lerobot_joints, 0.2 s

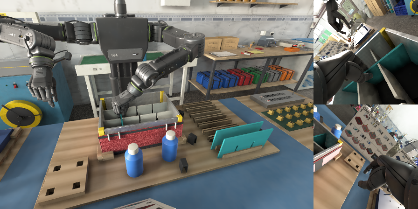R joints 115 74 -116 123 65 -62 56, 493 -298 206, -1 0 -100, 100 -1 -1, 14, tips 13 21 105, 13 57 105, 5 36 62, -8 34 56, -18 33 50. L joints 87 21 -103 89 105 -35 -30, 498 -80 110, 5 -12 -99, -6 99 -12, 0, tips 15 -29 105, 16 -44 106, 6 -37 53, -8 -36 47, -17 -33 44. Torso joints 730. Base. Camera 1034 -86 482, -82 25 -52, 28 96 1
{"right_j1.pos": 115.2, "right_j2.pos": 74.5, "right_j3.pos": -115.5, "right_j4.pos": 122.8, "right_j5.pos": 64.9, "right_j6.pos": -62.1, "right_j7.pos": 55.8, "right_grip.pos": 17, "right_thumb_x.pos": 12.8, "right_thumb_y.pos": 20.7, "right_thumb_z.pos": 104.6, "right_index_x.pos": 12.8, "right_index_y.pos": 57.3, "right_index_z.pos": 105.3, "right_middle_x.pos": 5.1, "right_middle_y.pos": 36.5, "right_middle_z.pos": 62.1, "right_ring_x.pos": -8.2, "right_ring_y.pos": 34.0, "right_ring_z.pos": 55.5, "right_little_x.pos": -17.9, "right_little_y.pos": 32.8, "right_little_z.pos": 50.3, "left_j1.pos": 86.7, "left_j2.pos": 20.6, "left_j3.pos": -102.7, "left_j4.pos": 89.0, "left_j5.pos": 105.4, "left_j6.pos": -34.6, "left_j7.pos": -29.5, "left_grip.pos": 0, "left_thumb_x.pos": 15.0, "left_thumb_y.pos": -28.6, "left_thumb_z.pos": 104.6, "left_index_x.pos": 16.1, "left_index_y.pos": -43.9, "left_index_z.pos": 105.9, "left_middle_x.pos": 5.5, "left_middle_y.pos": -37.4, "left_middle_z.pos": 52.6, "left_ring_x.pos": -8.3, "left_ring_y.pos": -35.9, "left_ring_z.pos": 47.4, "left_little_x.pos": -17.3, "left_little_y.pos": -33.0, "left_little_z.pos": 44.2, "t1.pos": 730.4, "forward.pos": 0.0, "left.pos": 0.0, "turn_left.pos": 0.0}

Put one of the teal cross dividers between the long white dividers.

{"right_j1.pos": 115.2, "right_j2.pos": 74.5, "right_j3.pos": -115.5, "right_j4.pos": 122.8, "right_j5.pos": 64.9, "right_j6.pos": -62.1, "right_j7.pos": 55.8, "right_grip.pos": 17, "right_thumb_x.pos": 13.1, "right_thumb_y.pos": 20.6, "right_thumb_z.pos": 104.6, "right_index_x.pos": 12.6, "right_index_y.pos": 57.6, "right_index_z.pos": 105.4, "right_middle_x.pos": 5.0, "right_middle_y.pos": 36.4, "right_middle_z.pos": 62.2, "right_ring_x.pos": -8.2, "right_ring_y.pos": 34.0, "right_ring_z.pos": 55.5, "right_little_x.pos": -17.7, "right_little_y.pos": 32.8, "right_little_z.pos": 50.4, "left_j1.pos": 86.7, "left_j2.pos": 20.6, "left_j3.pos": -102.7, "left_j4.pos": 89.0, "left_j5.pos": 105.4, "left_j6.pos": -34.6, "left_j7.pos": -29.6, "left_grip.pos": 6, "left_thumb_x.pos": 14.5, "left_thumb_y.pos": -23.7, "left_thumb_z.pos": 104.5, "left_index_x.pos": 15.6, "left_index_y.pos": -53.5, "left_index_z.pos": 105.4, "left_middle_x.pos": 5.5, "left_middle_y.pos": -36.9, "left_middle_z.pos": 54.6, "left_ring_x.pos": -8.5, "left_ring_y.pos": -36.0, "left_ring_z.pos": 47.1, "left_little_x.pos": -16.8, "left_little_y.pos": -32.9, "left_little_z.pos": 44.6, "t1.pos": 730.3, "forward.pos": -0.1, "left.pos": -0.1, "turn_left.pos": 0.0}
